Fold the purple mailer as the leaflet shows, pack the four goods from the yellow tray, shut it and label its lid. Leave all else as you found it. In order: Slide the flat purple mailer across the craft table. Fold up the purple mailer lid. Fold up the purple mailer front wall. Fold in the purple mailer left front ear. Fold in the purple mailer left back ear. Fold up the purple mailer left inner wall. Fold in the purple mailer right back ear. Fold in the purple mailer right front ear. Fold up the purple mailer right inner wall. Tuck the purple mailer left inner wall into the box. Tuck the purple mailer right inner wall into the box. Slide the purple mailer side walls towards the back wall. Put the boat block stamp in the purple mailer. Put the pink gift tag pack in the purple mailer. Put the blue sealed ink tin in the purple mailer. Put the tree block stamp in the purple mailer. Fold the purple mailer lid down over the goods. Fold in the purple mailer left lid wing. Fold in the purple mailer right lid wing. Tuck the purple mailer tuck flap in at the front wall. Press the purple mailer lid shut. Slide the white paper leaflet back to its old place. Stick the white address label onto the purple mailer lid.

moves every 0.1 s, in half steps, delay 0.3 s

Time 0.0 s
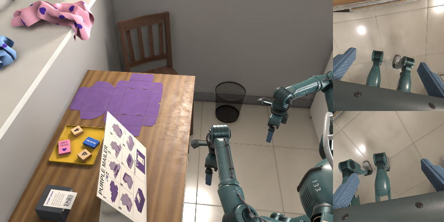C543 R614765499499600500548500588110e681722535 L542753435500600500548500588110e549711362

hold
R500496500 L500496500
R500484500e500484500 L500484500e500484500
R500468500e500466500 L500468500e500466500
R500454500e500456500 L500454500e500454500
R500446500e500452500 L500446500e501452502
R500448500e500454500 L500448500e501454502
R500452500e500454500 L500452500e500454500
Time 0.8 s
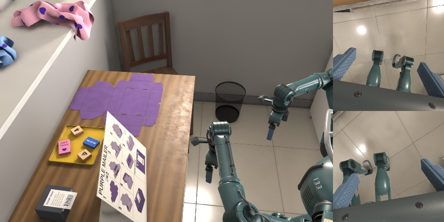C543 R614760499499600500548500588110e681719535 L542748435500600500548501588110e549707362

R500456500e500456500 L500456500e500456500
R500458500e500456500 L500458500e500456500
R500458500e500456500 L500456500e500456500
R500458500e500456500 L500458500e500456500
R500466500e500460500 L500466500e499460498
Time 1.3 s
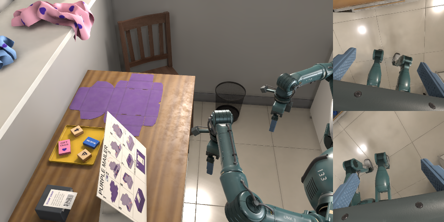C543 R614747499499600500548500588110e681706535 L542735435500600500548501588110e549695362

R500480500e501472502 L500480500e497472499
L500494500
hold
hold
hold
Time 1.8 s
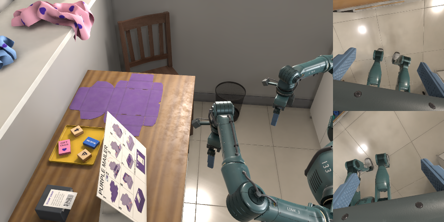C543 R615739499499600500548500588110e681696535 L542727435500600500548500588110e549684362

hold
hold
B501498501
B503495502
B505492503
B507490504
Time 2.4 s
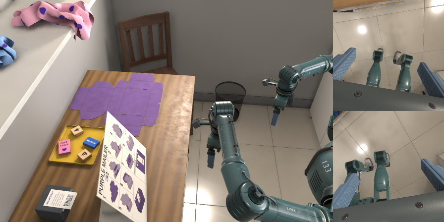C543 R615739499499600500548500588110e681696535 L542727435500600500548500588110e549684362

B508487504
B510485505
B511483506
B513481508
B514478508
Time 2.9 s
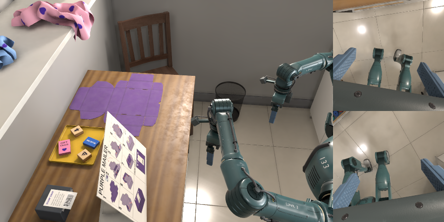C543 R613739504499600500547500588110e679696540 L541727439500600500547500588110e549684366

B516476509
B517473510
B518472511
B519470511
B521469511
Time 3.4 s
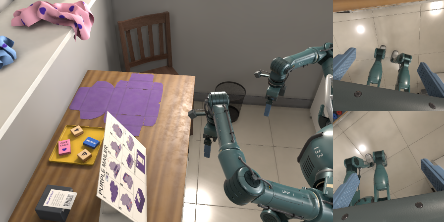C543 R609739515499600500545500589110e674696554 L539727449500600500544500590110e549684376

B522467512
B523465513
B524464514
B525463514
B525462514
